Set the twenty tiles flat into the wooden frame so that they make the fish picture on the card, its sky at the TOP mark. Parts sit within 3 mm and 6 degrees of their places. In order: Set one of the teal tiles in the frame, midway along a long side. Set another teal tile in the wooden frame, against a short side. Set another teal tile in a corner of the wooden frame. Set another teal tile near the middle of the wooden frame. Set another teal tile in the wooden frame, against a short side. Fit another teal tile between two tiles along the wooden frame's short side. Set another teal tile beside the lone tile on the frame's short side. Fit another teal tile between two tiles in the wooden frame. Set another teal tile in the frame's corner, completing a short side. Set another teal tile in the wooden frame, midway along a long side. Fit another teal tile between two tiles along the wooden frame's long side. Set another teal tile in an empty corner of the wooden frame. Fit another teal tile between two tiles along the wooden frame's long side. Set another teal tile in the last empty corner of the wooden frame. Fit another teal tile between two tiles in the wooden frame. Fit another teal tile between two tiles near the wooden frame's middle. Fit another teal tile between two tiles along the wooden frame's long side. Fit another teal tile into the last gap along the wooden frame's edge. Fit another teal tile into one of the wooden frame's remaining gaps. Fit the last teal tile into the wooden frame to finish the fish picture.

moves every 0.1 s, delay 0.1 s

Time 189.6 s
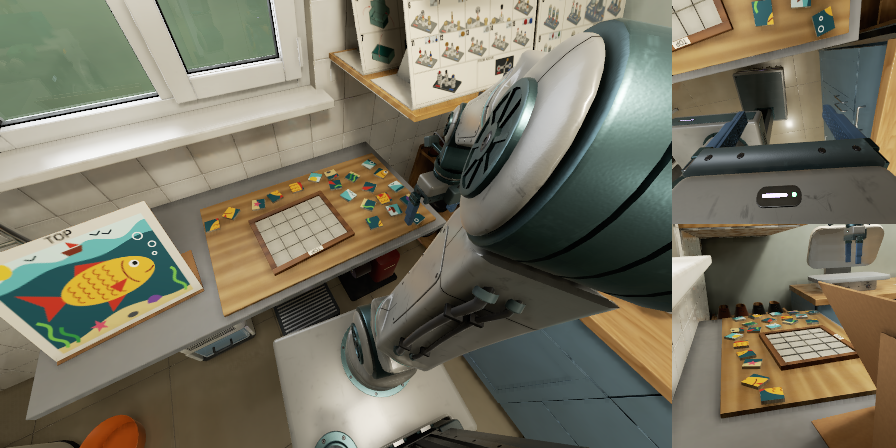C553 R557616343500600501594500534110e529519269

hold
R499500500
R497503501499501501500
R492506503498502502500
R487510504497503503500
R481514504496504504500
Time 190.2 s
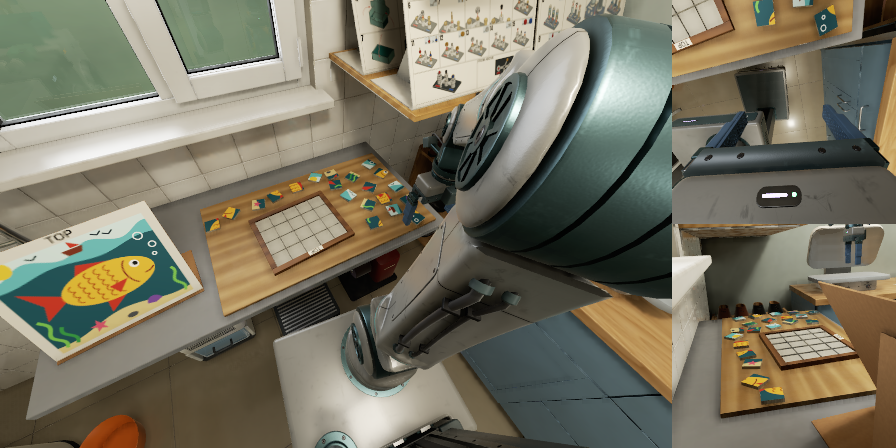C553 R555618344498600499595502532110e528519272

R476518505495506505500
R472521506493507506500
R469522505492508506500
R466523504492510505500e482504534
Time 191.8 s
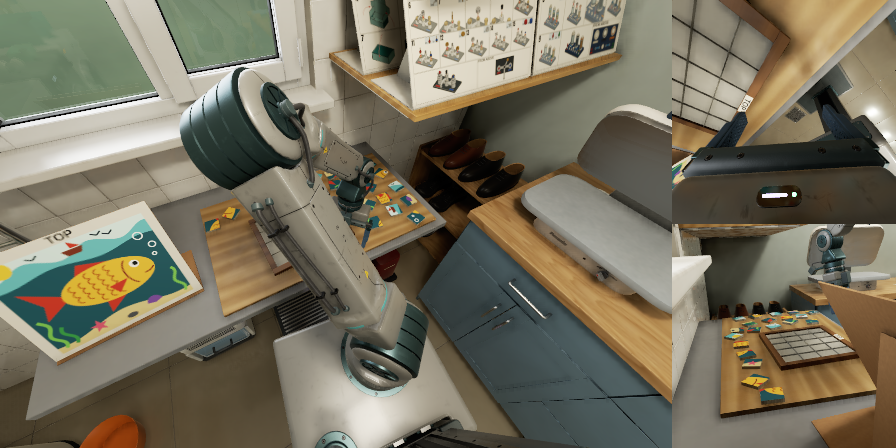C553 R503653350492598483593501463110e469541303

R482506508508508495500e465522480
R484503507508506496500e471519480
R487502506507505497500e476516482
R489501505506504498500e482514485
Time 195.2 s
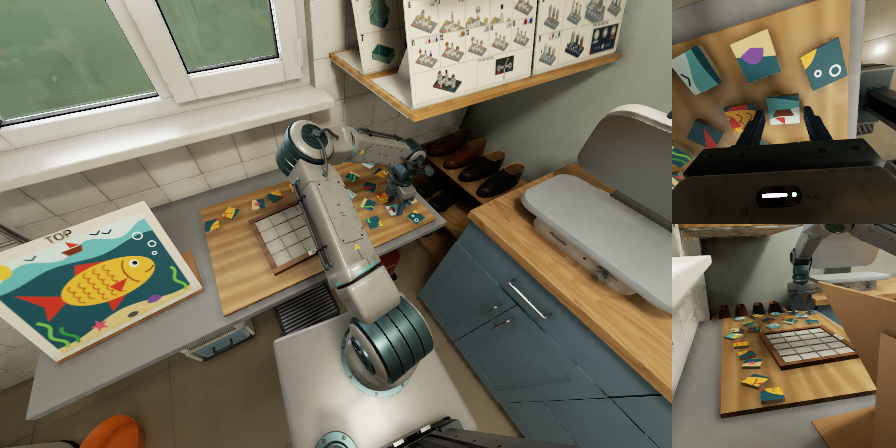C553 R554668395500600500531500405055e483577353

R500507500
hold
R500501500500500500486
hold
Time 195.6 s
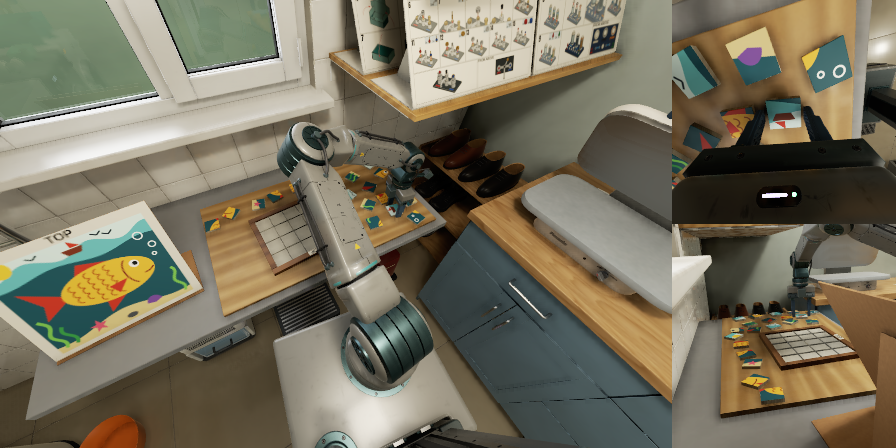C553 R554670395501600500531500405047e483578353

hold
hold
R500499500
R500492500500500500490
R499484499
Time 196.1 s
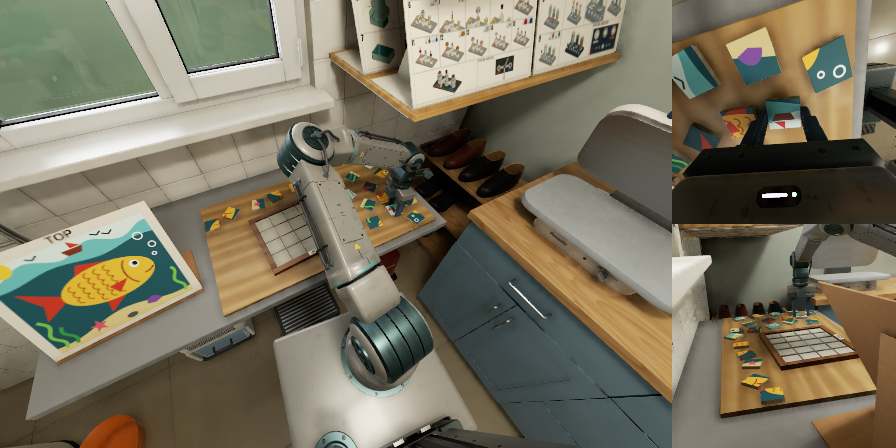C553 R553669395500600500531500405047e483577353

R494482497500496500500
R486484493500490500500e488489488
R473488487500482500500
R461491481500474500500
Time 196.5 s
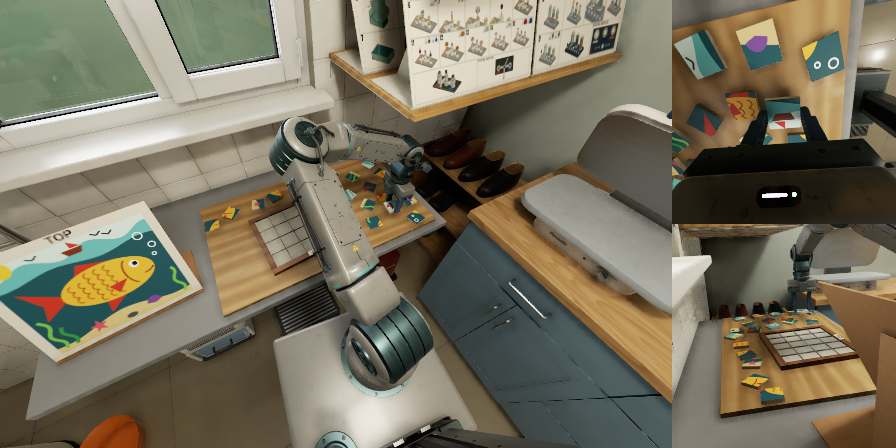C553 R547663392500600501544501410047e478571347

R451494476500467500500e471476463
R445496473499462500500e469476458
R442497471499460500500e472476454
R442498471500460500500e477476452
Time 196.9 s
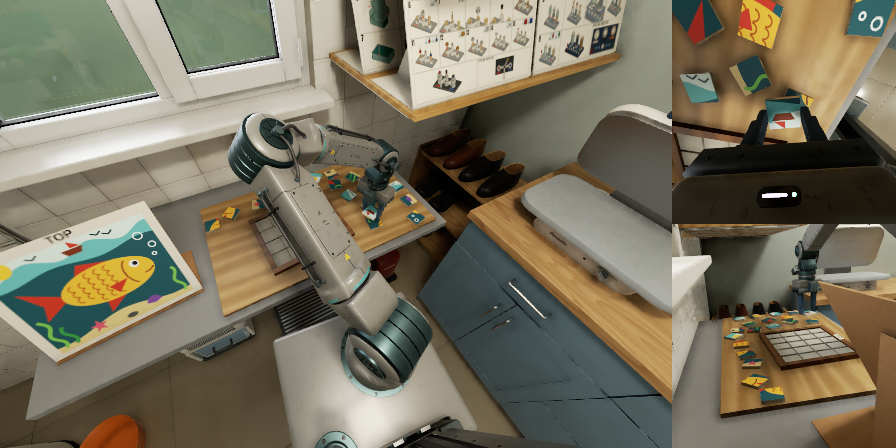C553 R525661381500600501584500446047e466561329

R443500470500460500500e482477452
R442501471499460500500e486479453
R442503471499460500500e489482455
R443505472500461500500e492485458
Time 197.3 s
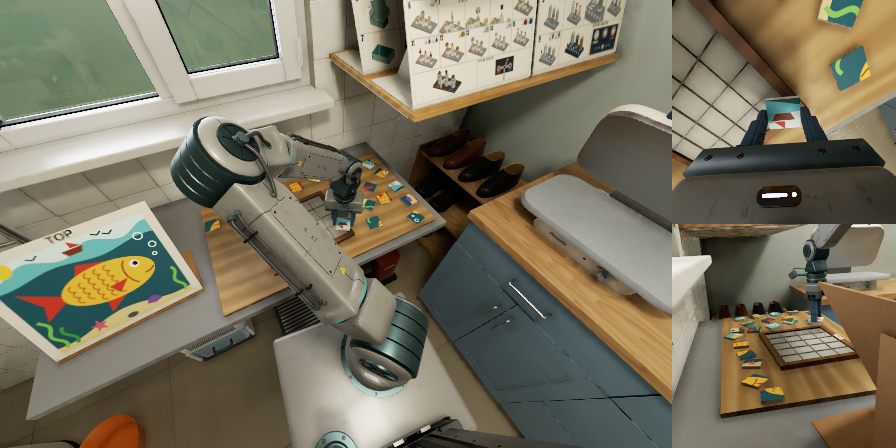C553 R499661369500600501600500503047e459552309

R449507474500464500500e495489465
R457509478500469500500e496493474
R469508485500479501500e498497484
R481506491499487501500e498499492
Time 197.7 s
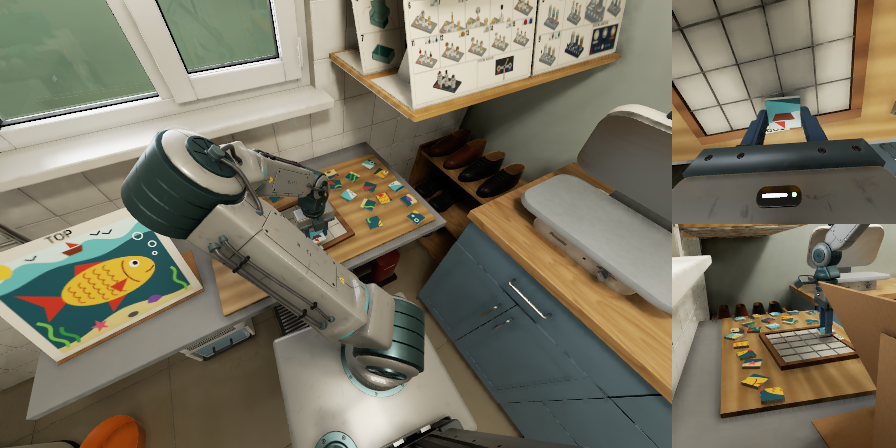C553 R481665360500600501589499547047e457548297

R491503496499494500500e500500497
Re500499499
hold
hold
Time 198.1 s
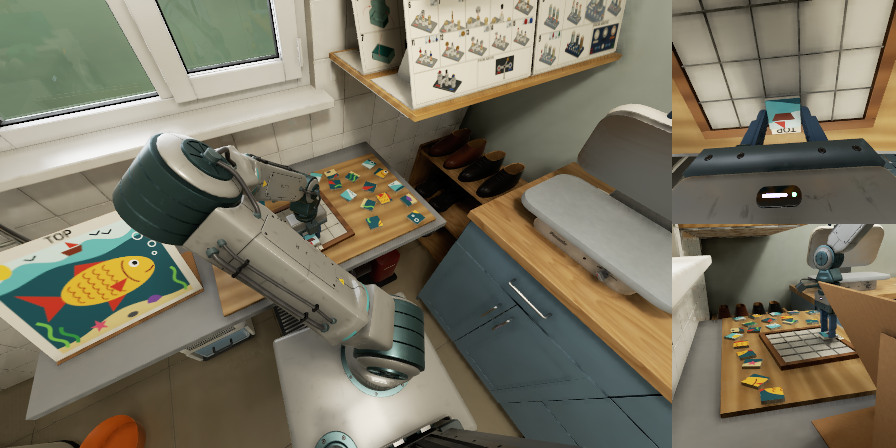C553 R478665359500600500586500551047e457548296

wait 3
R501504499
R502507497501500500500
R501508498
R501506499
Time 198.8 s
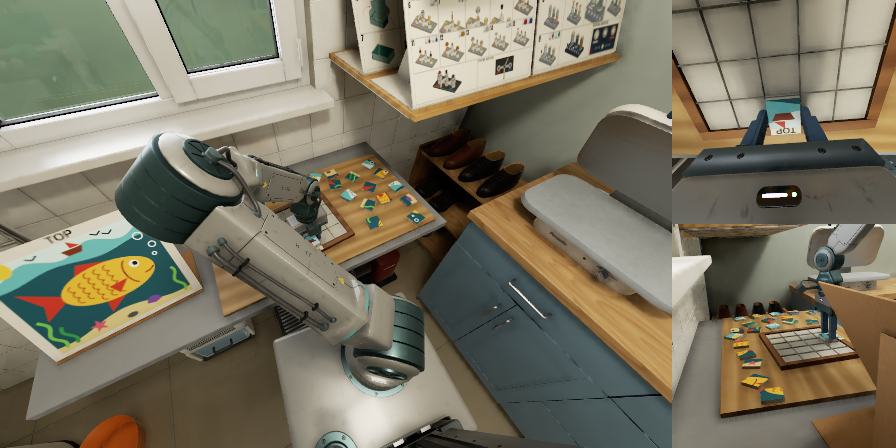C553 R479667358500600501586499551047e457549297

R500504500
R500501500500500501510
R500501500500500500508
R501500500
